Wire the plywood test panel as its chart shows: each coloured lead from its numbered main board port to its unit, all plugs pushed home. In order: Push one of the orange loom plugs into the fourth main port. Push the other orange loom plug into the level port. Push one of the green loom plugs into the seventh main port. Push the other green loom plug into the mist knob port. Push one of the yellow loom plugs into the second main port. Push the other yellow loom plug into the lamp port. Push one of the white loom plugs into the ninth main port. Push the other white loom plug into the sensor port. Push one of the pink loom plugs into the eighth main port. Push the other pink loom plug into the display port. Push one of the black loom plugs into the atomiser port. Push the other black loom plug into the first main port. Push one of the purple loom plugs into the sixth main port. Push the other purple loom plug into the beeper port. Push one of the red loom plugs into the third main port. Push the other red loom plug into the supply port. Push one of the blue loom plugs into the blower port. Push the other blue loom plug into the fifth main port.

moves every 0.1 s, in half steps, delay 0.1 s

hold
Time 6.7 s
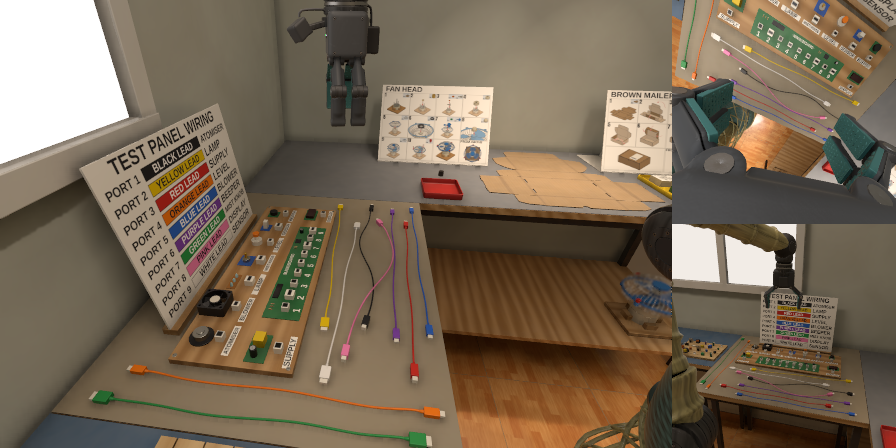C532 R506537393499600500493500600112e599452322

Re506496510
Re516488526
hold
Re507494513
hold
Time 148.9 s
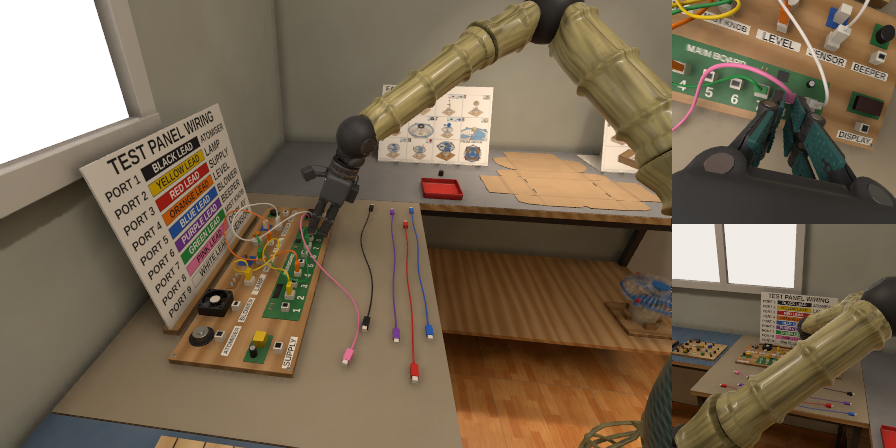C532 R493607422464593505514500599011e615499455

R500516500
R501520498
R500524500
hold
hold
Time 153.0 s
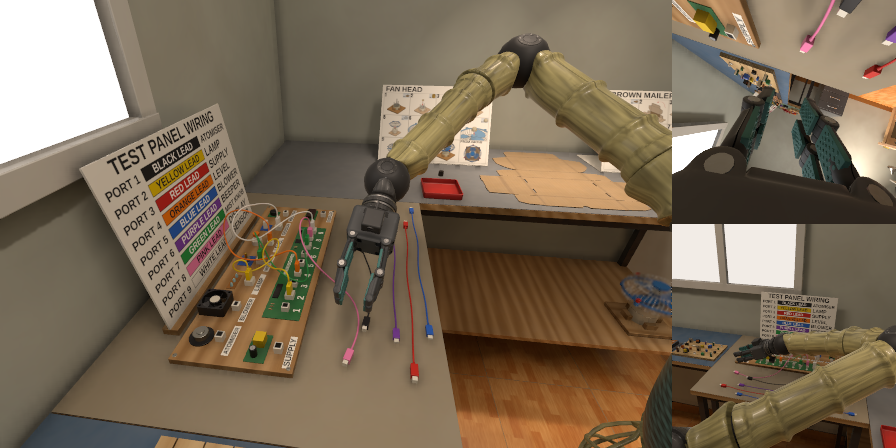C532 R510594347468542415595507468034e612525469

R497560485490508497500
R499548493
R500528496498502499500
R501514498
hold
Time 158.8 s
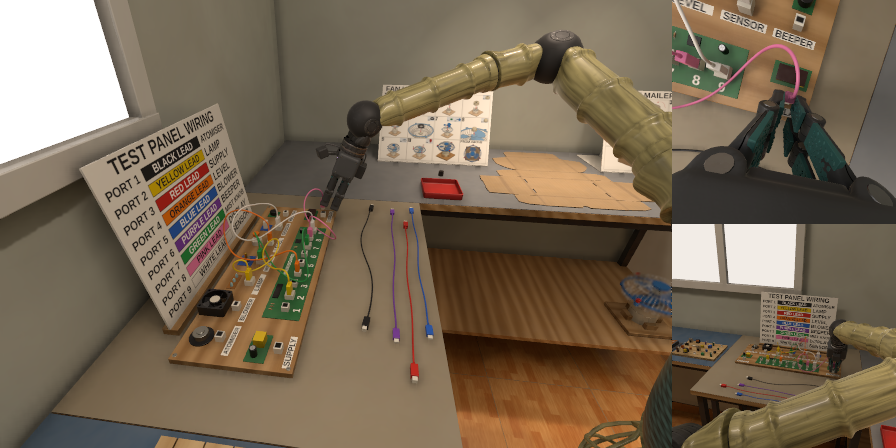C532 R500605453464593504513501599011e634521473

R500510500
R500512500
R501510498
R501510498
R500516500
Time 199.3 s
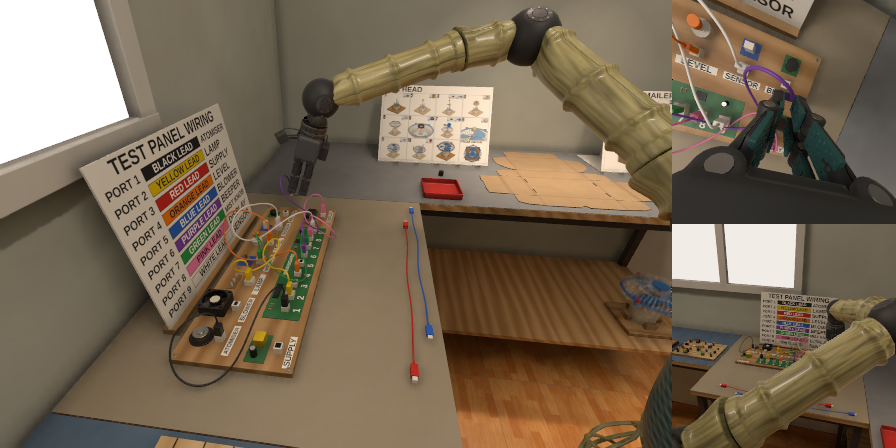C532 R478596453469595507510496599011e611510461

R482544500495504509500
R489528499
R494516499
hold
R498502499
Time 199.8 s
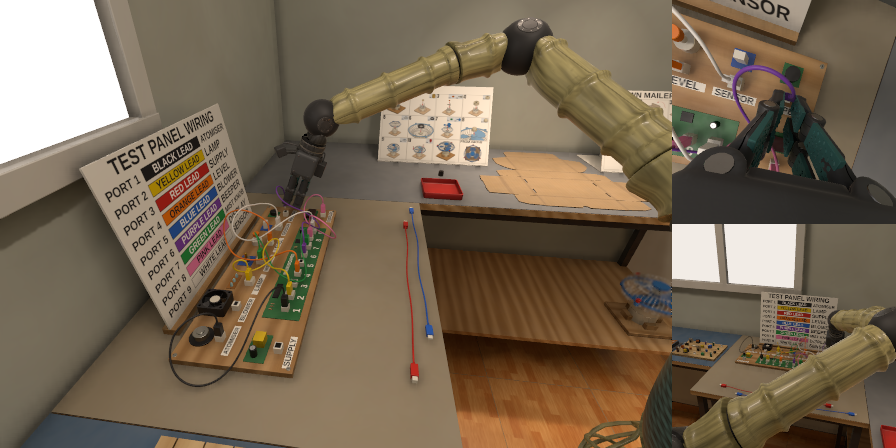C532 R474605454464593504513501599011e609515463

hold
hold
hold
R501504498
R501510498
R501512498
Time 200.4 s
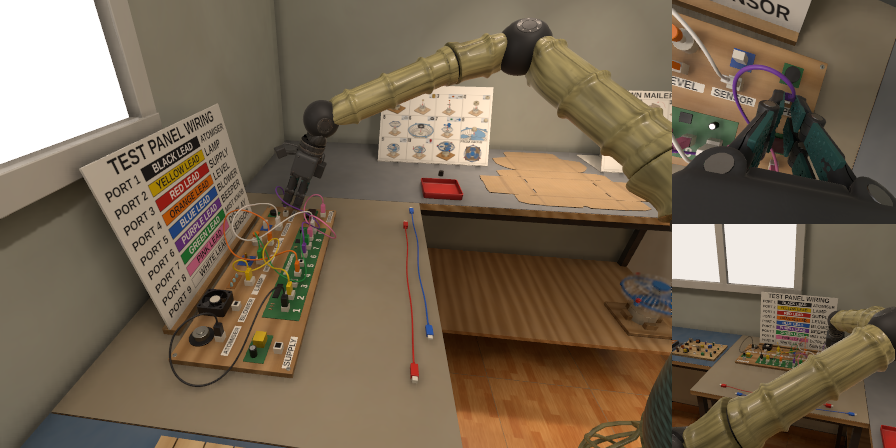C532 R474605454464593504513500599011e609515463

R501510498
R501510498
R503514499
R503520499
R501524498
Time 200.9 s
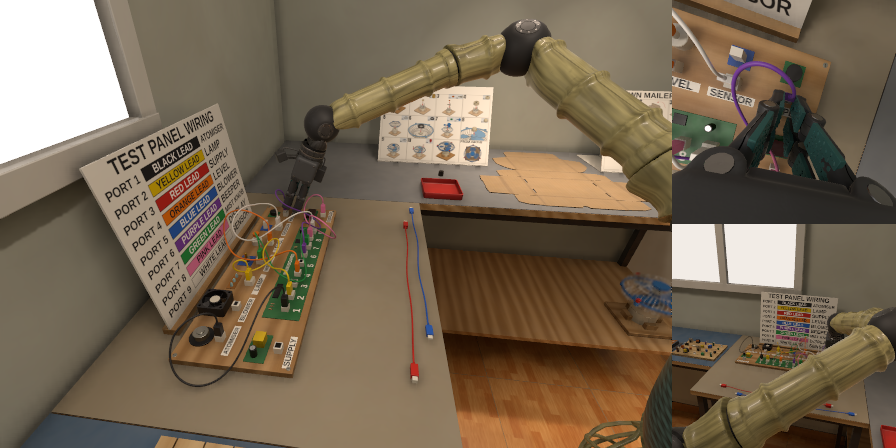C532 R474608454463593505513500599011e608516463

R501526498
R501524498
R501516498e493510501
R501508498e495508502
hold
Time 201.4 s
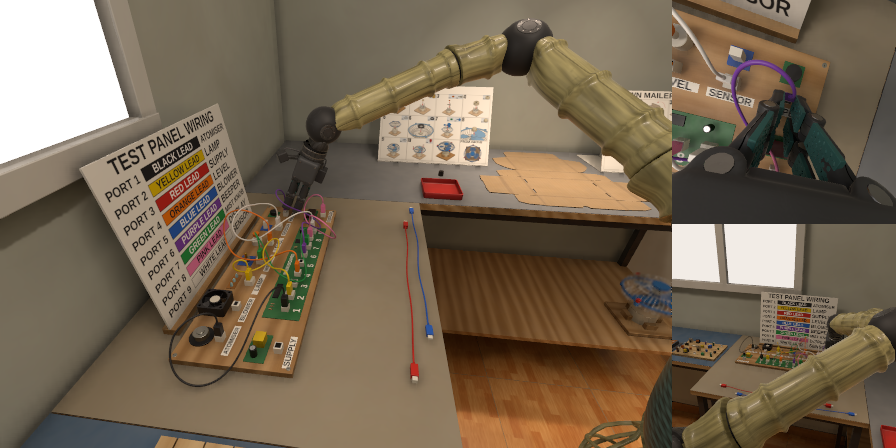C532 R474608454462592505513500599011e609516463

R501508498
hold
hold
R501506498499496497500
hold
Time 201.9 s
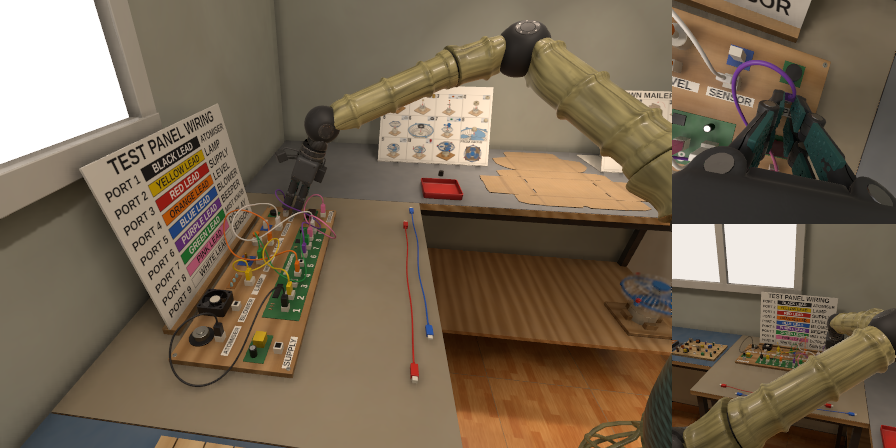C532 R474608454463593505513500599011e608516463

R502506496499506497500
R500508496501516498500
R500510496499512497500
R501510498498502499500
R503512499498494499500
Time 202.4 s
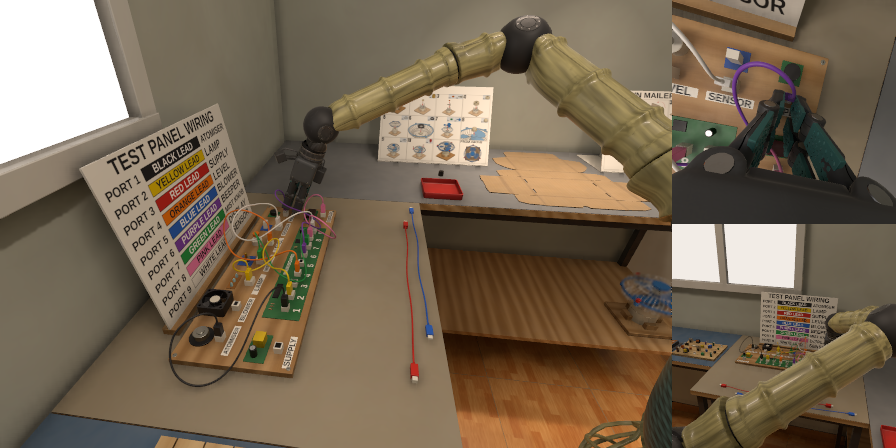C532 R474608453464593507519500598011e607514462

R502516501499492497500
R501518498
R501520498
R501520498
R501518498
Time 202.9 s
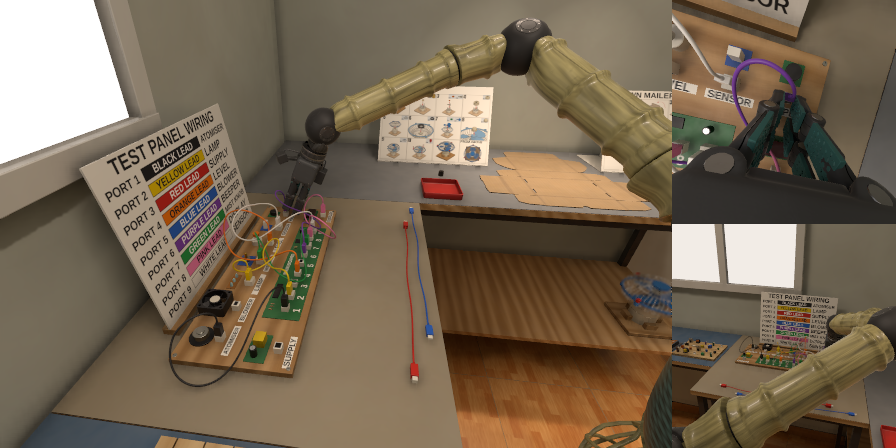C532 R474609453462592506515500599011e608515463

R501508498
R501496498
R501494498
hold
hold
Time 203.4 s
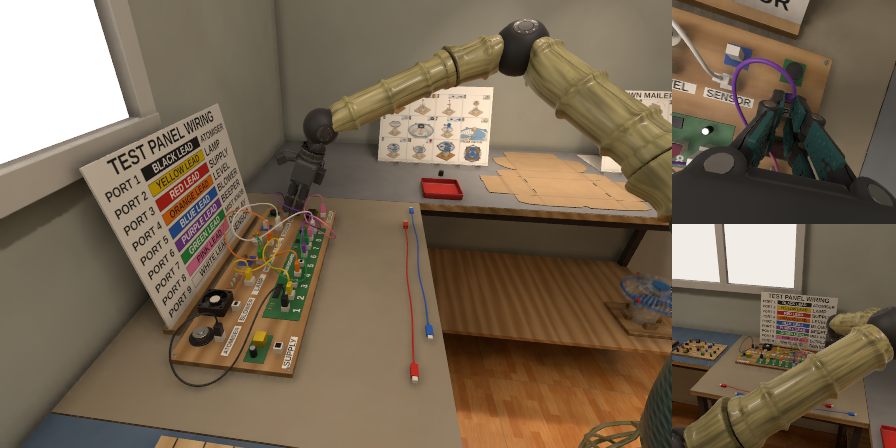C532 R474609454464593505515500599011e607516462

R501498498
R501500498500500500510
R501500498500500500507
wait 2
R503496499
R508476497e515500506
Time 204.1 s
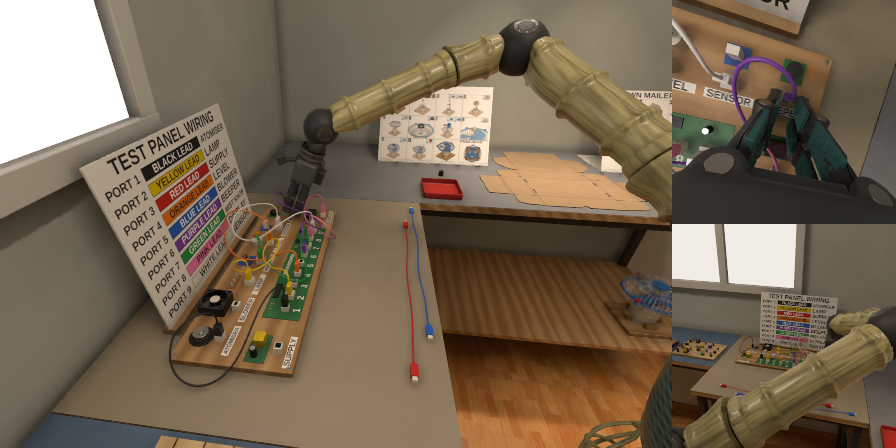C532 R474610454464593505515500599018e607516462

R516452495498502499500
R528432494494506494500
R539420491487512491500
R561420487477520483500e550488513
R585430480471524478500e560496518
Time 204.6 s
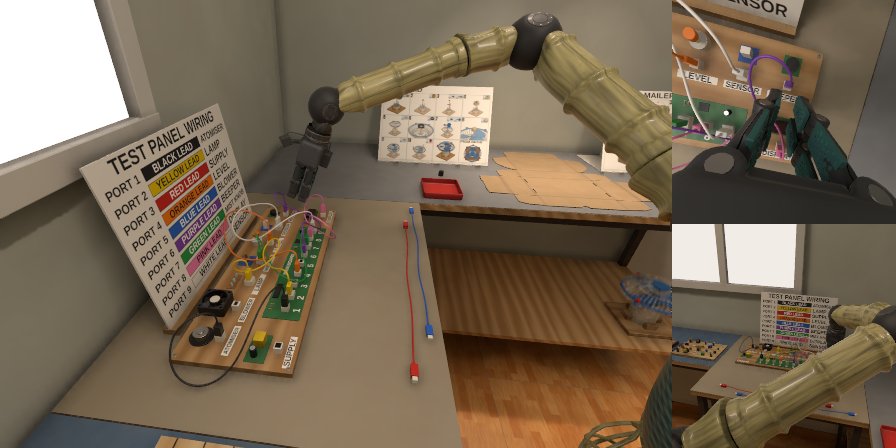C532 R480596452468595502520504598018e615512463

R600452465467528476500e564500520
R600474444467530473500e560506520
R579494415467528473500
R557506392465528472500
R540510381465530472500e492500498
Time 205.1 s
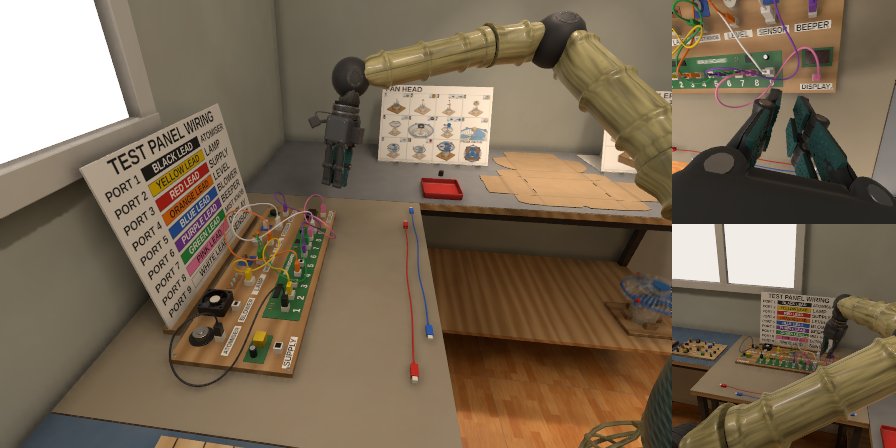C532 R504585440485597480547525585018e630512468

R535510378465530472516e488504498
R535512378464528474500e487506500
R532514379464528474500e487510502
R532512379464530474500e489514503
R531512381466530475500e492518507
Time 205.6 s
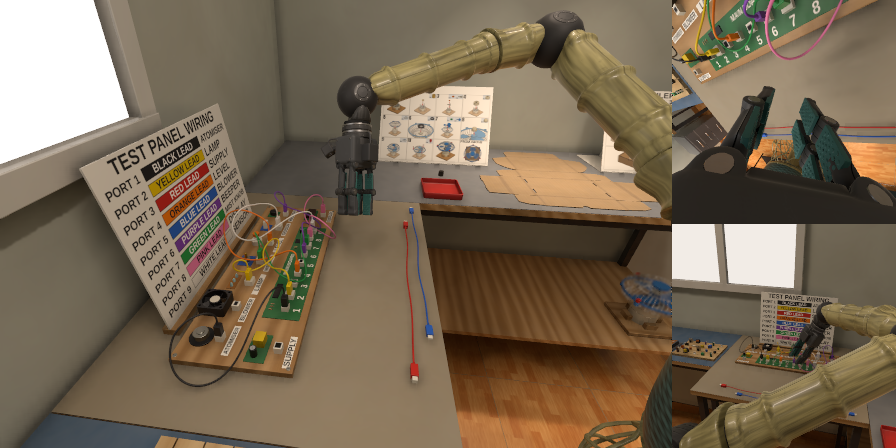C532 R514589408499588452574533559034e628512468

R533514382466530475500
R533516382464530474500
R532516384463530476500
R532516384463530476500e491536513
R534516384463530476500e489544517
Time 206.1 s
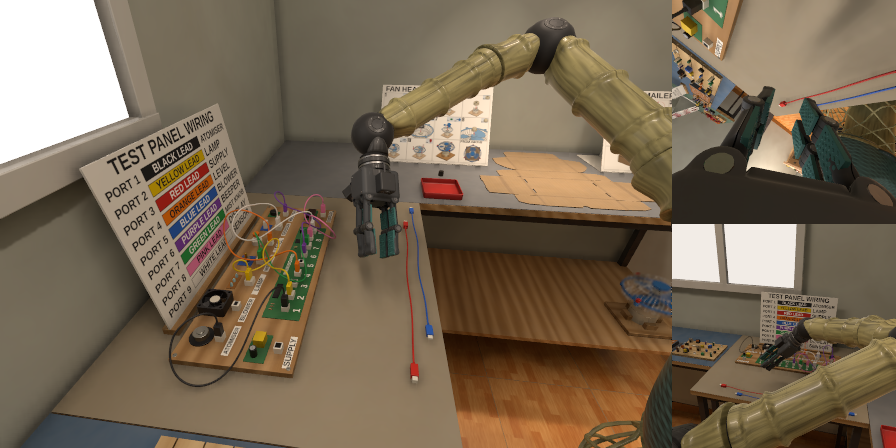C532 R523593376500569427593527525034e625516469

R533518386466530475500e482542513
R531518394467528476500e479544514
R528520404470526480500e476554515
R521528421474522484500
R516538440480518487500
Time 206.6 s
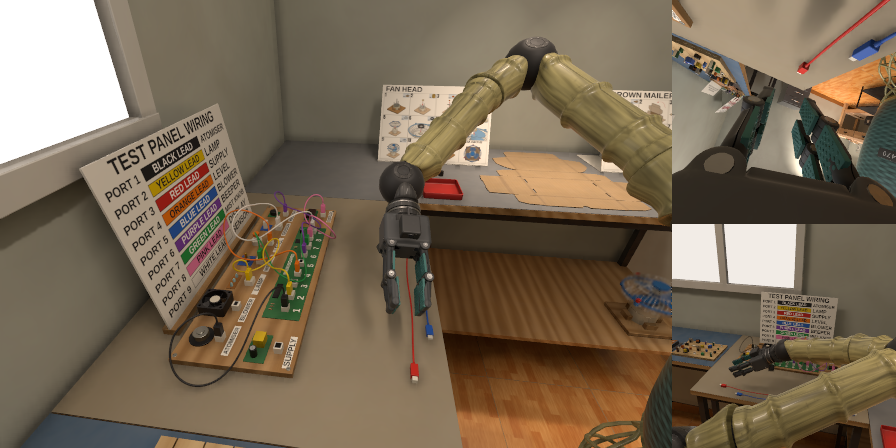C532 R531598346492545411600508495034e619526472

R507540461487512491500
R503538477491506495500
R501526489
R502512496
hold
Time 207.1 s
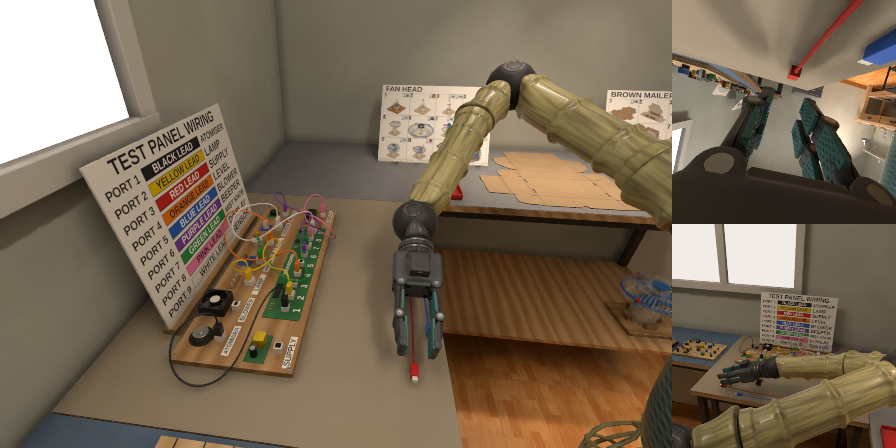C532 R533607337487536408599500486034e613538473

hold
hold
R497518496500502500486
R497532492
R497532492
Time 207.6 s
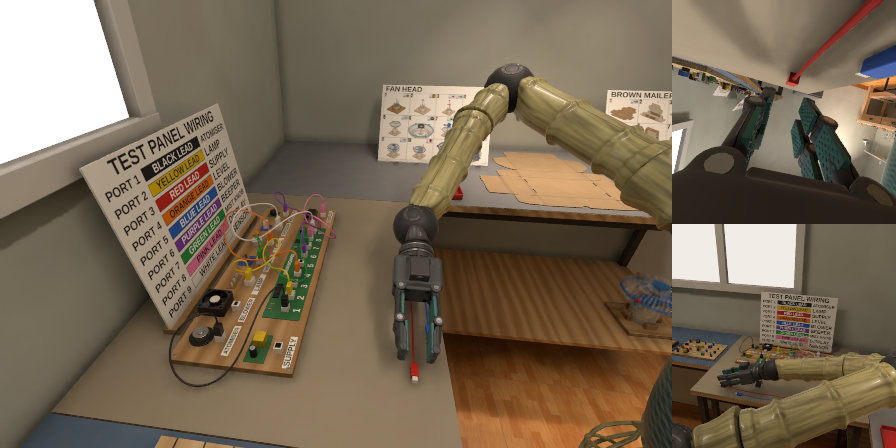C532 R533610336486535408599500485025e612539473

R499522497
R500514500
R500508500
hold
hold
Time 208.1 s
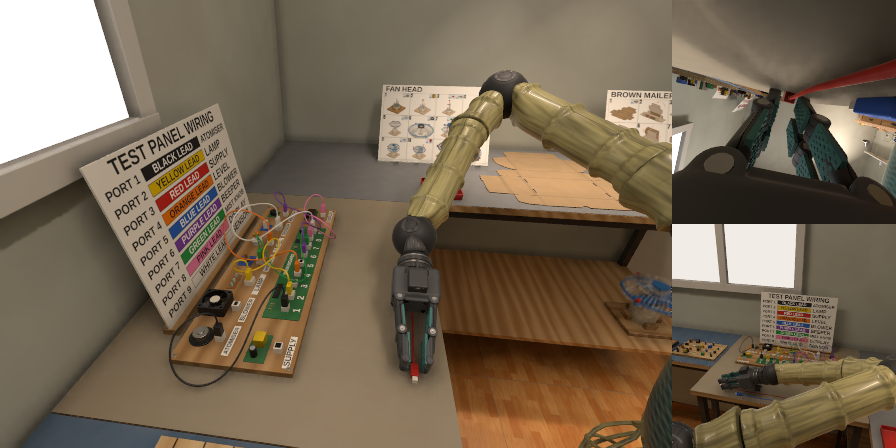C532 R533614335486535407599500485020e609543473

R500504500501500498480
hold
hold
hold
hold
hold
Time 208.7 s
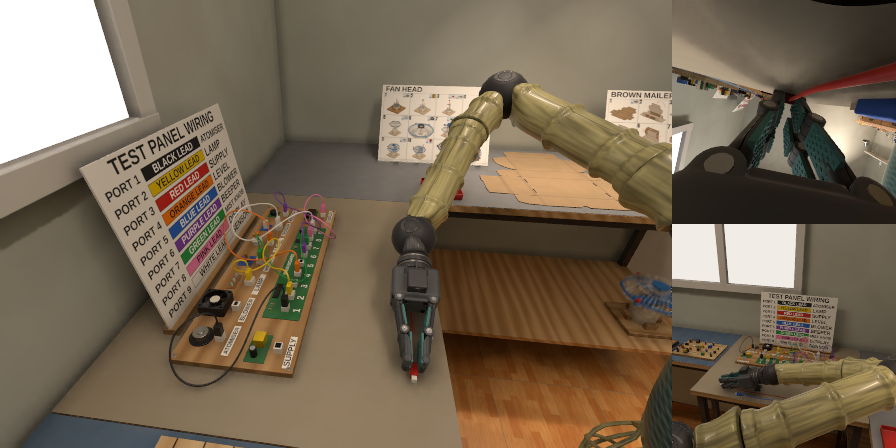C532 R533614336486535407599500485011e609543474

R495484504506496501500
R487466511511492506500
R482452513519486512500e499426477
R480448512525478518500
R474448520532472521500
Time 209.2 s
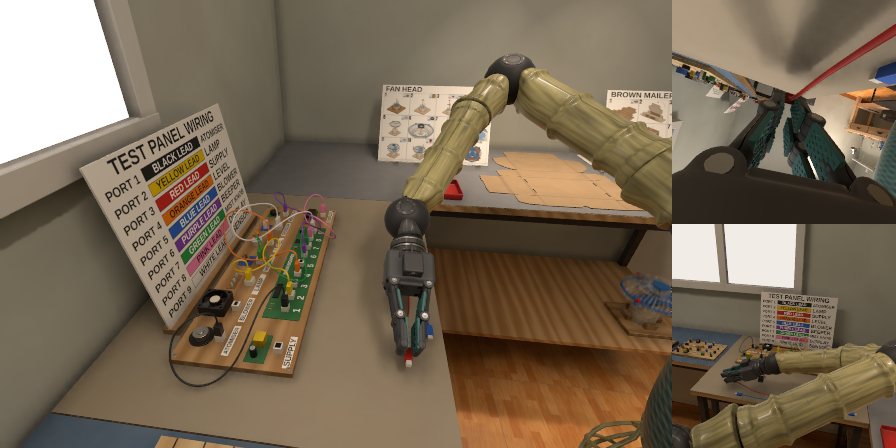C532 R530607338490543410599508493011e610533471

R468450526536468526500
R463458535538466527500
R458468541540466528500
R456482545540464530500
R456492545540464530500
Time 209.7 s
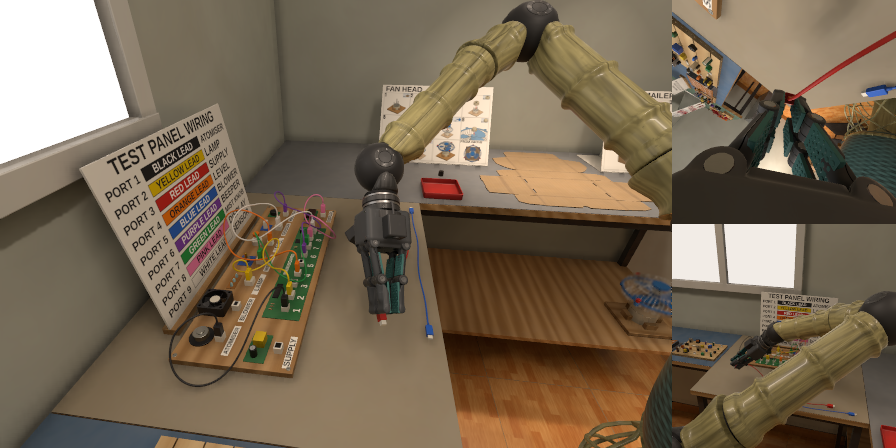C532 R520596347500570428591529528011e607508458

R458496546541466529500e481444449
R458498546541466529500
R460500547541464529500
R460498547540464530500
R461500547540466530500
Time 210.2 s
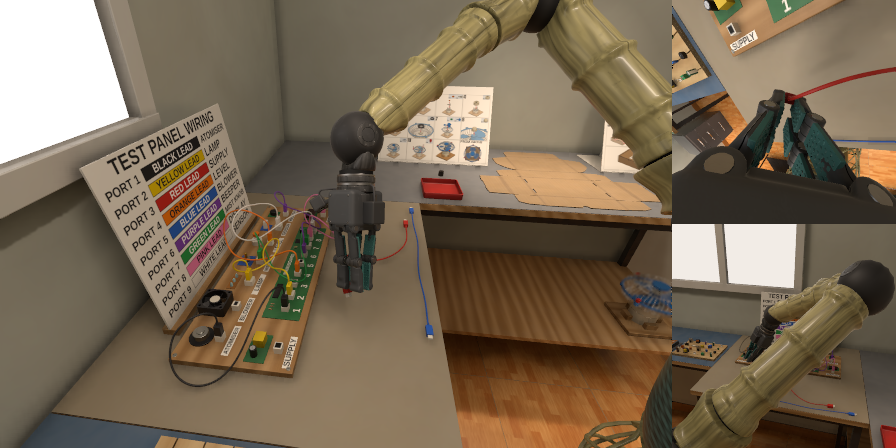C532 R509595360497591458566533567011e602493445

R460502549540466530500
R460504549541466529500e497460455
R461504547541466529500e497462455
R463510544537468529500e494462452
R463514537533470527500e490464450
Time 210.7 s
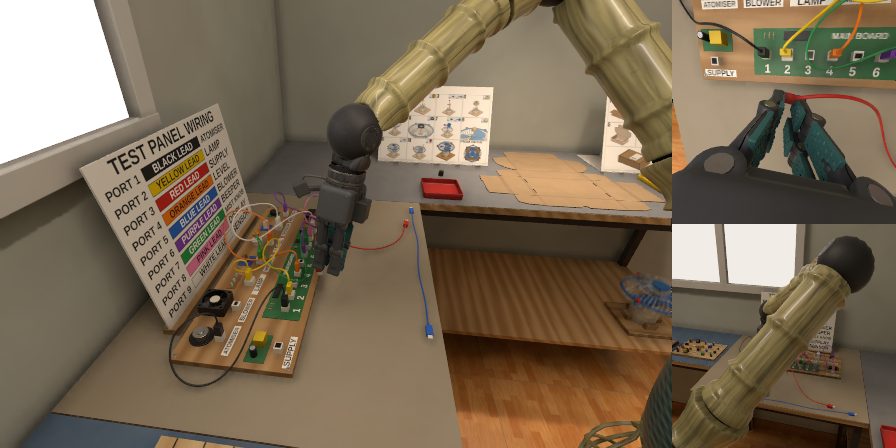C532 R498596373479597489533517593011e601482433

R464522531529474522500e481472449
R466528523525480518500e473478452
R470530514517488511500
R477526506506494506500
R484520501
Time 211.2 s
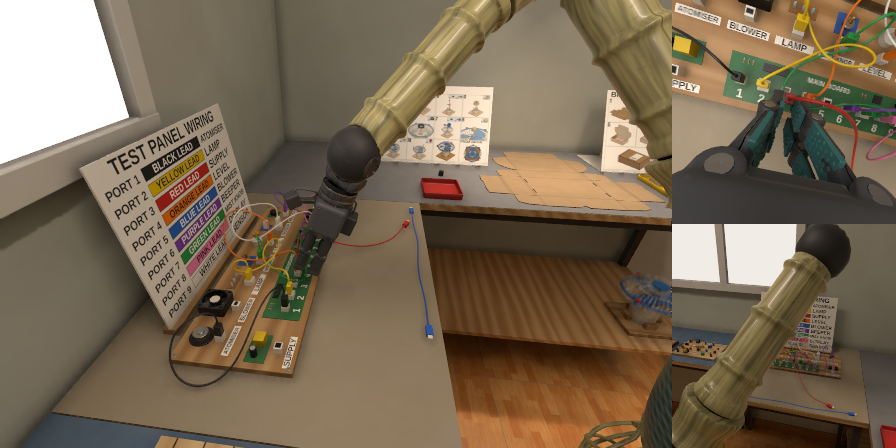C532 R489602380465594504514501599011e596477422

R493512501
R496506500
hold
R498502499
hold
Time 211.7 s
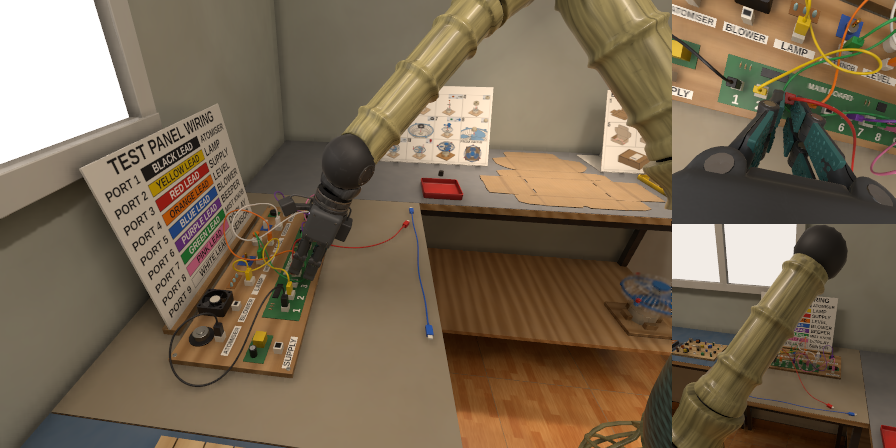C532 R487605380464593504514501599011e593478421

hold
hold
R501506498
R501514498
R501514498
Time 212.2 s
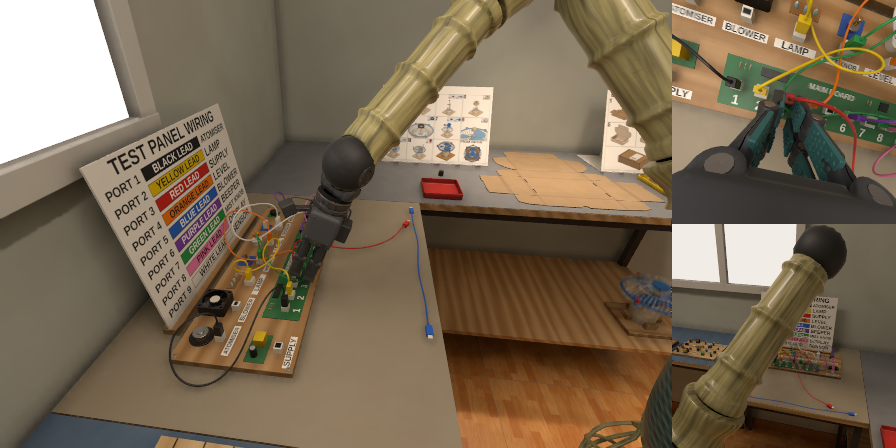C532 R487606380464593504514501599011e592478420

R500510500
R500510500
R499516497
R499522497
R501522498501500498500e487510500
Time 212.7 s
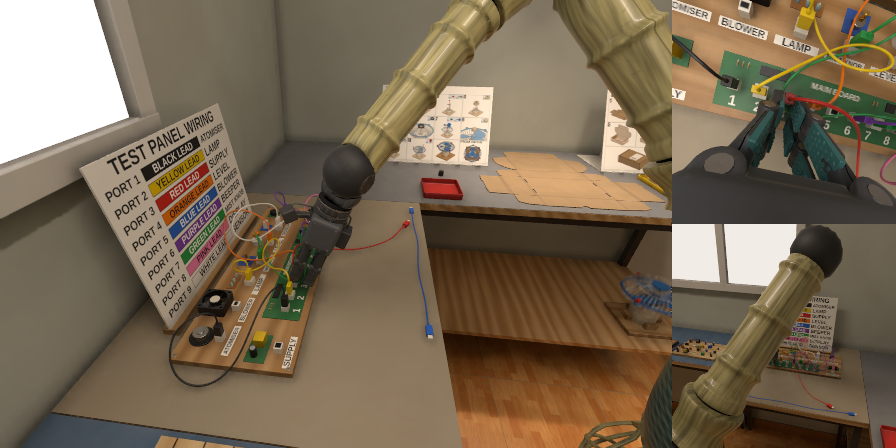C532 R487609380463593504514501599011e590478418

R501520498e489512503
hold
R502502501
R501496498
R501494498
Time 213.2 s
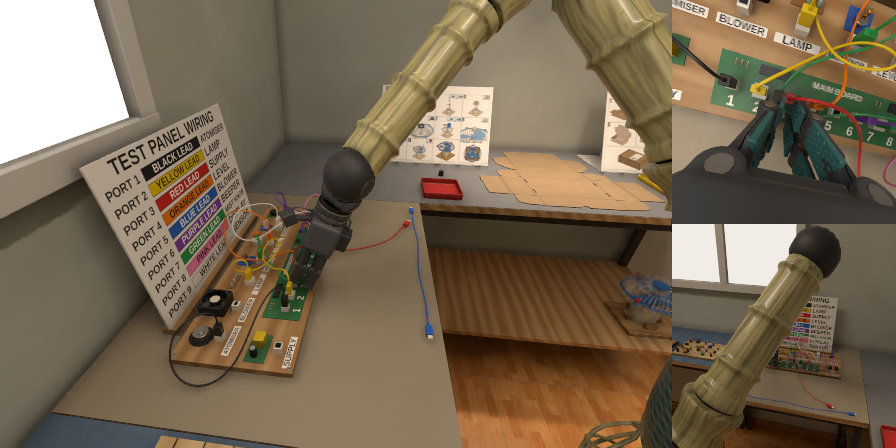C532 R487610380464593505514500599011e589478418

hold
hold
R501498498
R503500499500500500510
R503500499500500500507
hold
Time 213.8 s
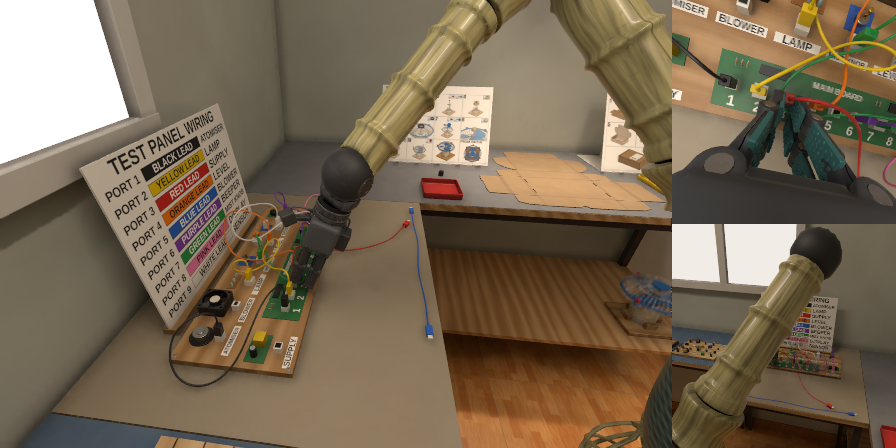C532 R487610380465593505514500599013e589479418

R500500500
R500496500
R504476497
R510454498
R517434498e548484521
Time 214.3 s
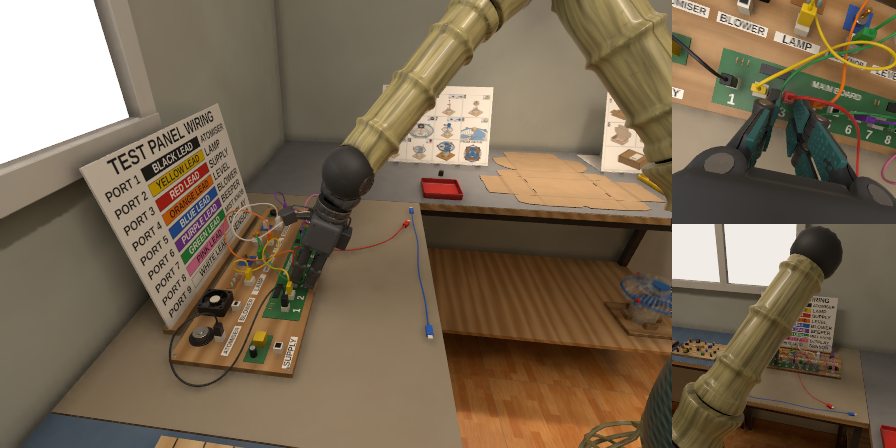C532 R487608380465593505514500599018e591478419

R522422496e557482525
R540414494501498498500e569476523
R557414494502496492500e576476522
R570434505508490481500e562490528
R573462525513484471500
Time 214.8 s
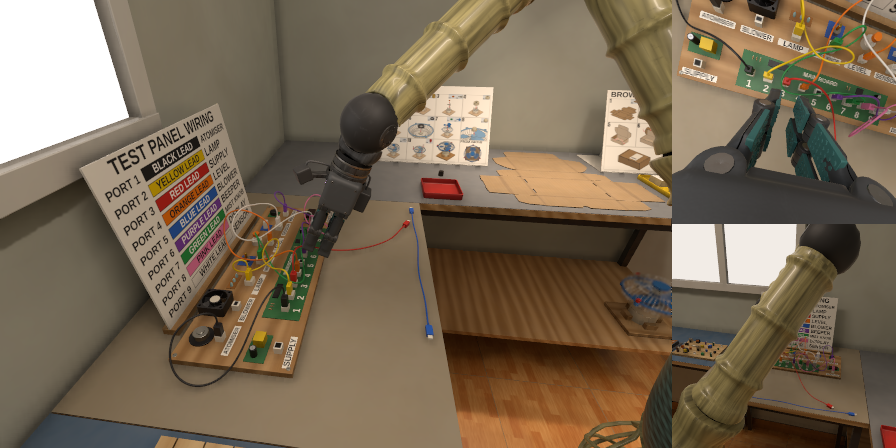C532 R497587379466594505512499599018e608472424

R569482550516478461500
R566486569517476455500e511516526
R564486581519474451500e503514520
R561488586522472450516e494508506
R561488586523472449500e488502496
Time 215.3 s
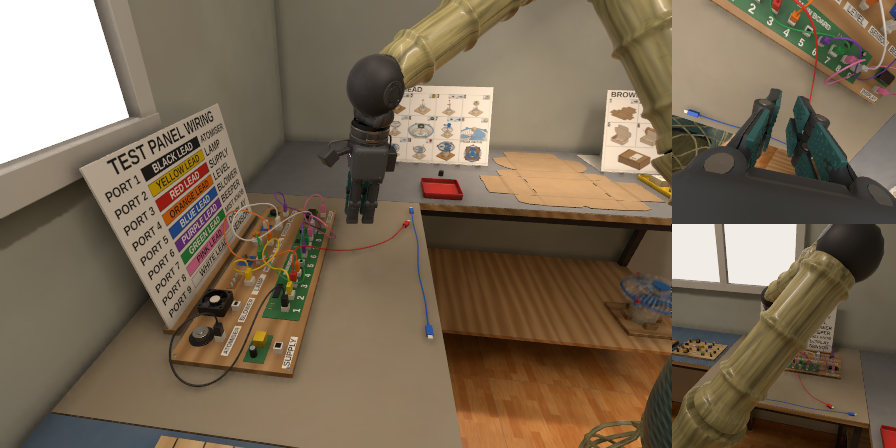C532 R515580394497599516489484598018e616474432

R561488586524474447500e482498491
R561488586524472447500e481496485
R559490585523472449500e482496483
R560492584523472449500e480496483
R558494583524472450500e478496482
